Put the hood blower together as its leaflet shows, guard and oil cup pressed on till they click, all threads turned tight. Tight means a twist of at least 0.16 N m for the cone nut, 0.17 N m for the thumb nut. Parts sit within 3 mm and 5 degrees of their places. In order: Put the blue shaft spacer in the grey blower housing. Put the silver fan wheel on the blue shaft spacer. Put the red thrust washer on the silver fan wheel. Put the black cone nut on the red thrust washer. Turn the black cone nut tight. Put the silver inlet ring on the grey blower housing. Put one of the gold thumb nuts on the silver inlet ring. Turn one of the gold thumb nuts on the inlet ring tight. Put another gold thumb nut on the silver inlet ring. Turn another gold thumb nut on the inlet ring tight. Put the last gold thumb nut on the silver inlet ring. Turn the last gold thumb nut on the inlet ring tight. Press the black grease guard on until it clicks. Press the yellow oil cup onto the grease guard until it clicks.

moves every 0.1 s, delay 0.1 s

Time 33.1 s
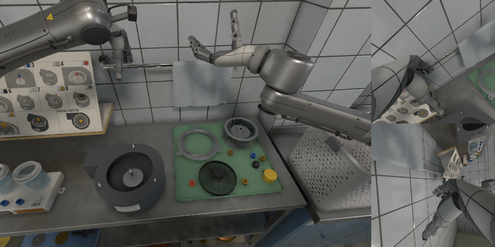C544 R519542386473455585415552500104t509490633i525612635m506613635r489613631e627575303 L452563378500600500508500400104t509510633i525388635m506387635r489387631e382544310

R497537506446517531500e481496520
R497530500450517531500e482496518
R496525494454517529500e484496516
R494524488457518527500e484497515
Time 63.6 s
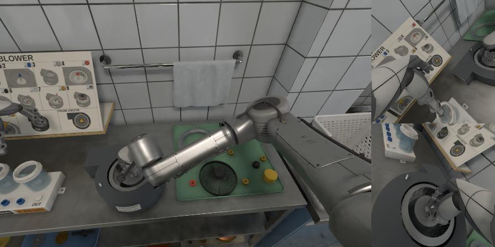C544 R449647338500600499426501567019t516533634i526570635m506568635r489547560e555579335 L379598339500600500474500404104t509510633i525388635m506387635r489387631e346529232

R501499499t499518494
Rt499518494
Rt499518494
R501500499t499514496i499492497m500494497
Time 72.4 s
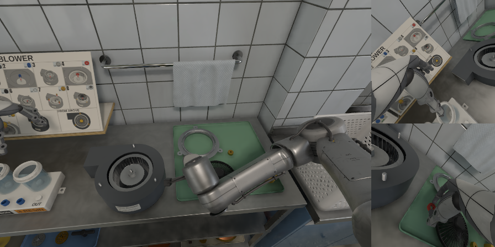C544 R500652337500600500491500600008t517534622i518569623m507548570r489545562e589588326 L379598339500600500474500404104t509510633i525388635m506387635r489387631e346529232

R464467500500484501500e478476515
R461474500500485501500e474479514
R457483501500485501500e469484512
R454490501500484501500
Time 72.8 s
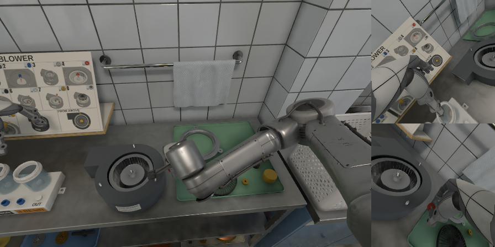C544 R484639337500600500468500595008t517534622i518569623m507548570r489545562e579578333 L379598339500600500474500404104t509510633i525388635m506387635r489387631e346529232

R453494501500484501500t500504499i501495499r500501499
R454497501500485501500
R456500501500485501500t500505499e467493504
R463503500500484501500t499505499
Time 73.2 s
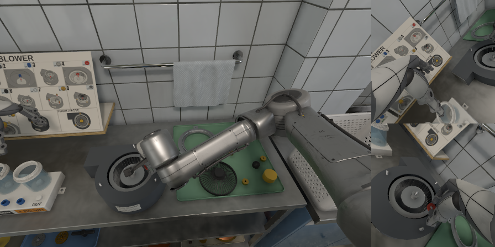C544 R463636338501600500446501584008t517534622i519568624m507548570r489546562e564574336 L379598339500600500474500404104t509510633i525388635m506387635r489387631e346529232

R471505500500485501500t499505499
R482507500500487501500t499505498
R491508500500490502500t499505498
R497505500500495502500t499505498
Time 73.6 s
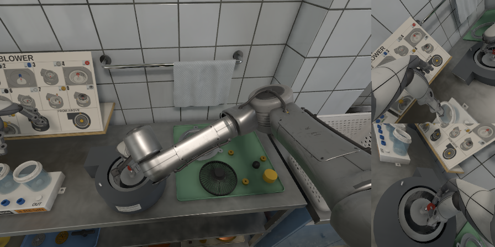C544 R450639338501600499429501570007t517534623i519568624m507548570r489546561e555572337 L379598339500600500474500404104t509510633i525388635m506387635r489387631e347529232

Rt499504499i500495498
Rt499504499
Rt499504499
R501500499t500505498
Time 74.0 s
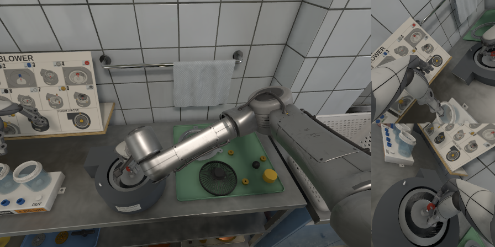C544 R449640339500600499426500567008t517534623i518568624m507548570r489546561e555573337 L379598339500600500474500404104t509510633i525388635m506387635r489387631e346529232

R502503499t500505498
R502505499t500505498
R501506499t499505499
R501506499t499505499
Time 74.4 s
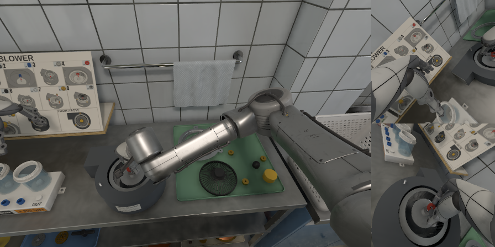C544 R449642339500600499426500567008t517534622i518568624m507548570r489546561e555574337 L379598339500600500474500403104t509510633i525388635m506387635r489387631e346529232

R501507499t499505499
R501507499t499504498
R501507499t499504498
R501505499t499504498
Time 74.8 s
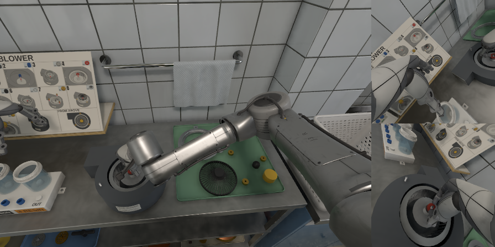C544 R449645339500600499426500567007t517534623i518568624m507548570r489546561e555577336 L379598339500600500474500404104t509510633i525388635m506387635r489387631e346529232

R501502499t499505499
Rt499505499
Rt499505499
Rt499505498
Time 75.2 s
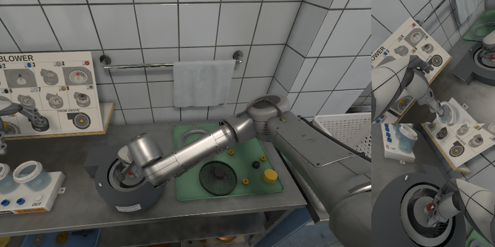C544 R449646339500600499426500567008t517534623i518568624m507548570r489546561e555578336 L379598339500600500474500404104t509510633i525388635m506387635r489387631e346529232

Rt500504499i501496499
Rt500501500i500499500
R501500499500499500500t500499500i500501500
hold
Rt500498500i500501500
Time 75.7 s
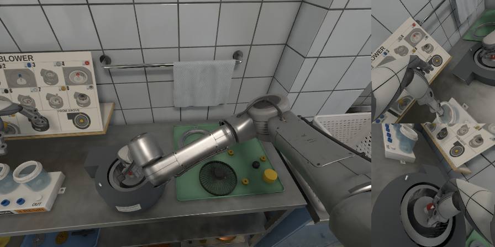C544 R449646339500600499425500567008t517534623i518569624m507548570r489546561e555578336 L379598339500600500474500404104t509510633i525388635m506387635r489387631e346529232

Ri500502500
R501498499t499497500i499504500
R501492499500501500500t499493500i499508500m500499503r500499503
R501484499i499505500m500499506r500499506e498485504
R501476499i500502500m500500507r500498507e498480505
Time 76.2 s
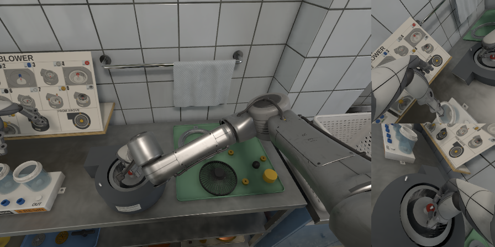C544 R449645339500600499426500567014t516530623i517574623m507547571r489545562e555578336 L379598339500600500474500404104t509510633i525388635m506387635r489387631e346529232

R501471499t500499500m500500506r500499506
R501476499m500500504r500499504
R501484500
R501491500
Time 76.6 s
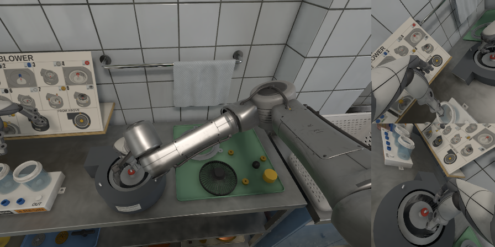C544 R449634339500600499426500567019t516526623i517576623m507547579r489543570e555570338 L379598339500600500474500404104t509510633i525388635m506387635r489387631e346529232

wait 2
Rm500500501
hold
Re501519496
Re504538491
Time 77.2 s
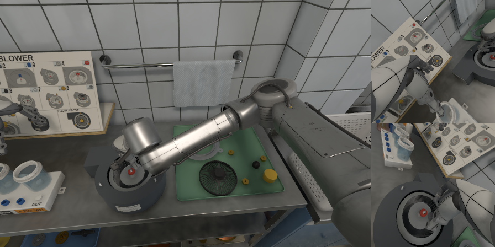C544 R449633339500600499426500567019t516526623i517576623m507547580r489543571e555568338 L379598339500600500474500404104t509510633i525388635m506387635r489387631e346529232

Re502547487
R501499499e500547485
Re497546482
Re495546479
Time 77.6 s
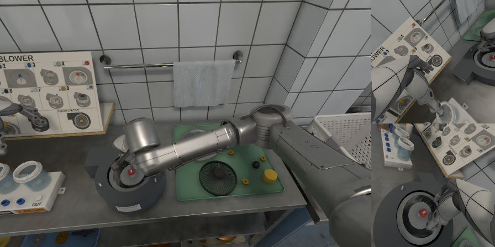C544 R449633339500600499426501567019t516526623i517576623m507547580r489543571e557586333 L379598339500600500474500404104t509510633i525388635m506387635r489387631e346529232

Re493538481
hold
hold
hold
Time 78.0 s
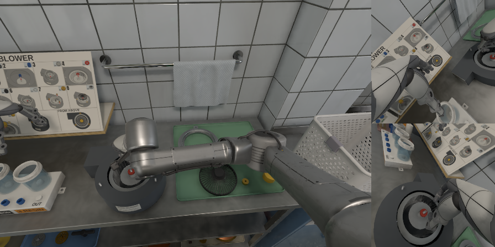C544 R449633339500600499426501567019t516526623i517576623m507547580r489543571e555601326 L379598339500600500474500404104t509510633i525388635m506387635r489387631e346529232

hold
Rt500499501i500501502
Rt498494506i500509508m500501512
Rt496481511i502523512m499510533
Rt494470510i506530509m499540550
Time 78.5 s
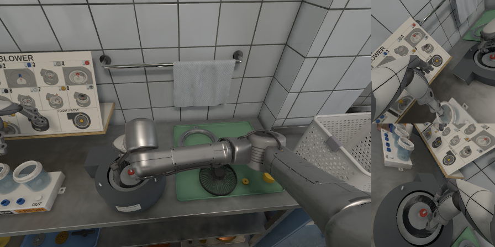C544 R449633339500600499426501567026t515522627i517582630m507546588r489543571e555601326 L379598339500600500474500404104t509510633i525388635m506387635r489387631e346529232

Rt495473504i507521503m500556541
Ri505512499m501548519
Rt499492498i503505499m501530503
Rm501514499
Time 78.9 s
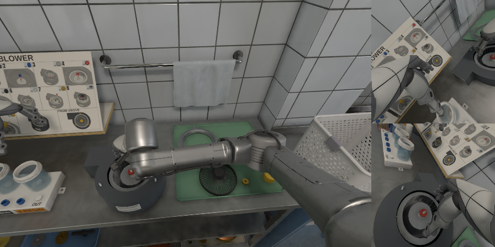C544 R449633339500600499426501567098t509493634i524611635m506603636r489543571e555601326 L379598339500600500474500404104t509510633i525388635m506387635r489387631e346529232

Ri501501500
hold
R505500500500497500500t501506501i500497501m500496500
R512500501500493500500t501509501i500494500m500492500
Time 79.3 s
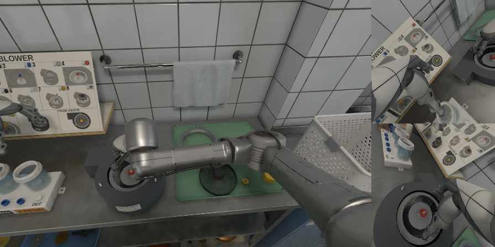C544 R449633339500600499425501567104t509490633i525611635m507612635r489543571e555601326 L379598339500600500474500404104t509510633i525388635m506387635r489387631e346529232

R521501502501489500500t502511500i500491500m500489500
R529502503500485500500t502511500i500491499m500489500
R537503504500483500500t502510500i500491499m500489500
R544504506500482501500t502510500i500491500m500489500
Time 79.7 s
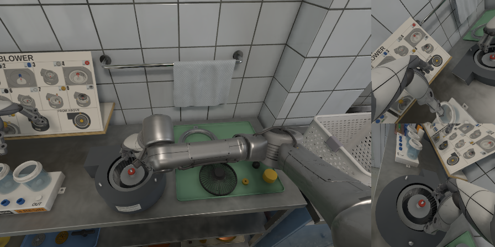C544 R457634340501600500416501554082t511502634i525601635m507601635r489543571e566599327 L379598339500600500474500404104t509510633i525388635m506387635r489387631e347529232

R549505507499482501500t502510500i500490500m500489500
R550505507499482500500t502511500i500490500m500489500
R550505507499482500500t502510500i500489500m500489500
R550505507499482500500t501509500i500489500m500494500
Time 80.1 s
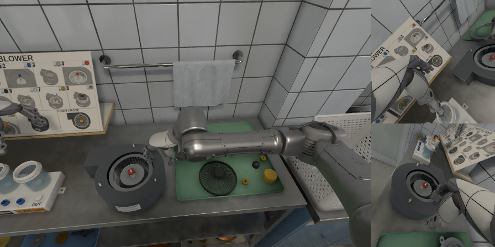C544 R479637343500600500403500526053t513517634i525587635m507585635r489543571e588592325 L379598339500600501474501404104t509510633i525388635m506387635r489387631e346529232

R549505506499482500500t500502500i500495500m500495500
R549506506499483500500t500502500i500496500m500496500
R549507507499483500500t500499500i501500500m500499500
R549508507500482499500t500504500i500497500m500499500r500500499
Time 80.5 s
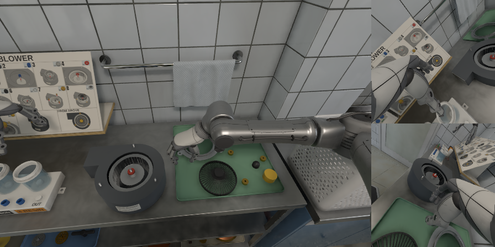C544 R497639345500600500400500503041t514522634i525580635m507579635r489543571e606580320 L379598339500600500474500404104t509510633i525388635m506387635r489387631e346529232

R549508507500482499500t500500501i500499500r500500501
R549508507499482500500t500501500
R549508507499482500500t500505499i500497499m500497499r500500499
R549508507499482499500t500501500i500499500m500499500r501500500
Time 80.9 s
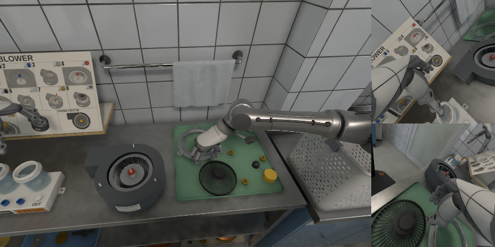C544 R521643349499600500404499473038t514523634i526578635m507578635r489543571e617573315 L379598339500600501474500404104t509510633i525388635m506387635r489387631e346529232

R549509506499482499500r501500500
R549509507499482499500m500501501r500500501
R549509507499482499500
R549509506500482499500e502497499
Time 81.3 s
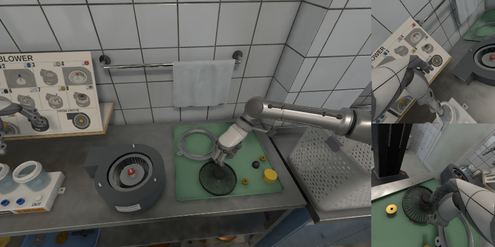C544 R542647352499600500415499448036t514524634i526577635m507577635r490543571e622572311 L379598339500600501474500404104t509510633i525388635m506387635r489387631e346529232

R549510506500482499500
R549510507500482499500
R544509506499482499500
R537507505499482499500
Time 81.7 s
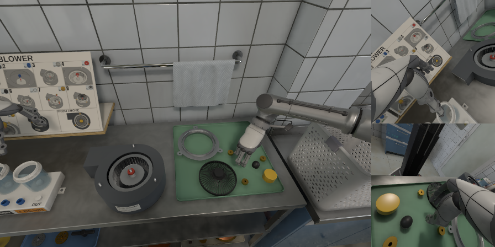C544 R563652355499600500431499427037t514524634i526577635m507577636r489543571e624572309 L379598339500600500474500404104t509510633i525388635m506387635r489387631e346529232

R529506503500483499500
R521504502500486498500
R513502501500491498500
R505500500500496499500
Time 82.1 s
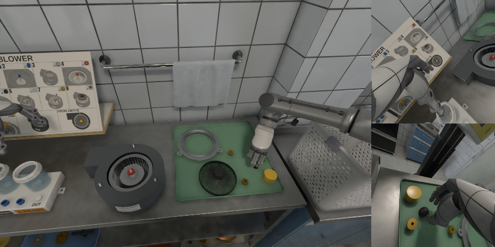C544 R574654356499600499449499414037t514524634i526577635m507577636r489543571e622573310 L379598339500600500474500404104t509510633i525388635m506387635r489387631e346529232

hold
hold
R501504499
R502508499
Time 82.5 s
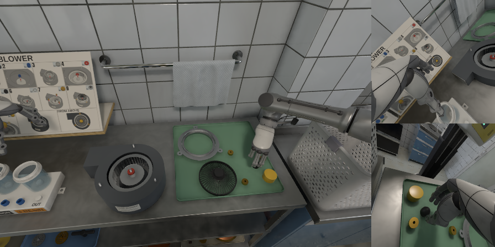C544 R574654357500600500451500413037t514524634i526577635m507577636r489543571e622573310 L379598339500600500474500404104t509510633i525388635m506387635r489387631e346529232

R502513499
R501517499e493508504
R500515498
R500510499
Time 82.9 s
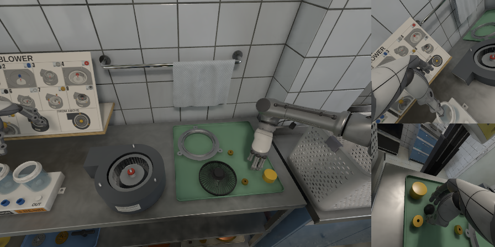C544 R575660356500600499451499413037t514524634i526577635m507577636r489543571e620576311 L379598339500600500474500404104t509510633i525388635m506387635r489387631e346529232

R500505499
hold
Rt501505500i500497500m500496500
Rt501506500i500496500m500494500
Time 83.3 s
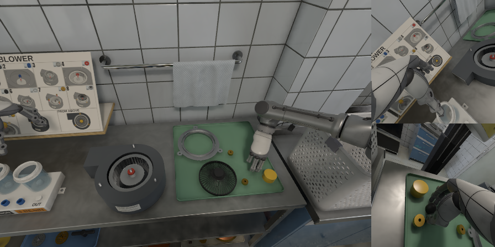C544 R575663357500600500451500413036t514524634i526577635m507577636r489543571e620577311 L379598339500600500474500404104t509510633i525388635m506387635r489387631e346529232

Ri500496500
Rt501506500i500496500m500494500
Rt501506500i500496500m500494500
Rt501506500i500496500m500494500
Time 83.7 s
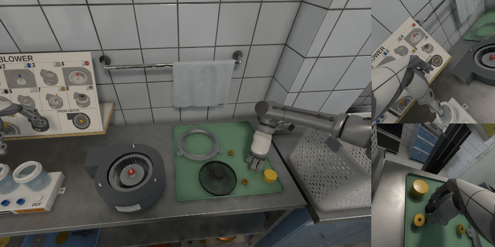C544 R575663357500600500451500413026t515528635i526572635m507570636r489543571e620577311 L379598339500600500474500404104t509510633i525388635m506387635r489387631e346529232

Rt500502499i500495500m500500499
Rt501508498i500498499m500497498
Rt502516496i499496499m500493497r500500497
Rt503524493i498493497m499490496
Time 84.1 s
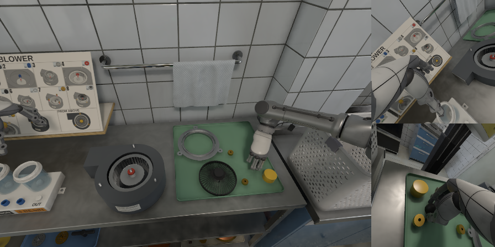C544 R575663357500600500451500413024t515528635i526569636m507569635r489543571e620577311 L379598339500600500474500404104t509510633i525388635m506387635r489387631e346529232

Rt502523493i498491497m499490496r500500497
Rt502522493r500500497
Rt502521494i499490497m500489496r500500497
Rt502521494r500500497
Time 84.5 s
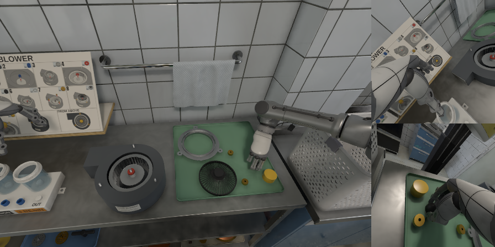C544 R575663357500600500451500413022t515531634i525570635m506568635r489543567e620577311 L379598339500600500474500404104t509510633i525388635m506387635r489387631e346529232

Rt502521494r500501497
R500497499500499500500t502521494r500501497
R500492499500498500500t502521494r500501497
R494486498500496500500t501521494
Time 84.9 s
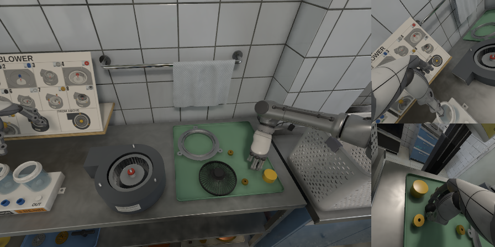C544 R575662356500600500452500412021t515531634i526570635m506568635r489544564e620577311 L379598339500600500474500404104t509510633i525388635m506387635r489387631e346529232

R484482496500494500500t501521494r500501498
R471482495500494500500t501521494
R459483493500494500500t501521493r500502499
R452485492499494500500t501521493e479500517
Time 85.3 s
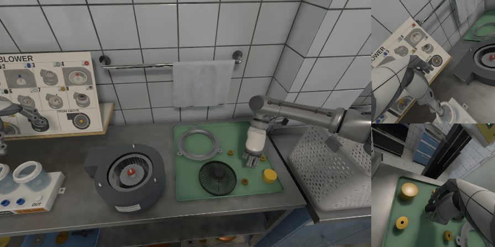C544 R565655355500600500459500409021t515531634i526570635m506568635r489545561e618575313 L379598339500600500474500404104t509510633i525388635m506387635r489387631e346529232

R450486492499494501500t501521494e476499519
R450486492500494501500t501521494e474500519
R451487491500494500500t501521494e472502518
R450488491500494500500t501521494e469503518
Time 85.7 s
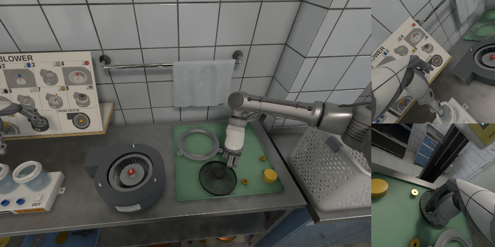C544 R546650352500600500467500406021t515531634i526570635m506568635r489547560e610574320 L379598339500600500474500403104t509510633i525388635m506387635r489387631e346529232

R450489491500494501500t501521494e466503518
R450489491500494501500t501521494e464503517
R451490491500494501500t501521494m500490496e461502517
R451490492500494501500t501521493
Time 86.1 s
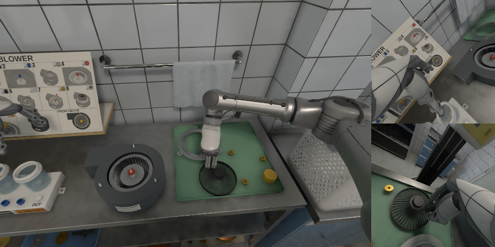C544 R521644349501600500477500403021t515531634i526570635m506568635r489547560e595575328 L379598339500600500474500403104t509510633i525388635m506387635r489387631e346529232

R451489492500494501500t501521493
R450489491500494501500t501521494
R450489491500494501500t501521494
R451491491500495500500t501521494e451498508
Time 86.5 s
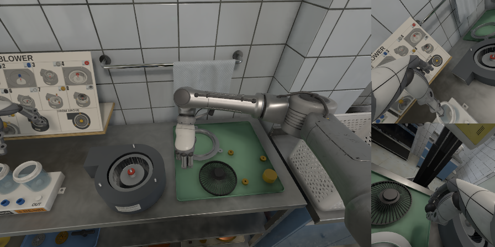C544 R499640345500600499487499401021t515531634i526570635m507568635r489547560e577575334 L379598339500600500474500404104t509510633i525388635m506387635r489387631e346528232

R450493491501496500500t501521494e450496506
R450494491501497501500t501521494e450498503
R450496491t501521494e450500499
R451497491t501521493e450501496
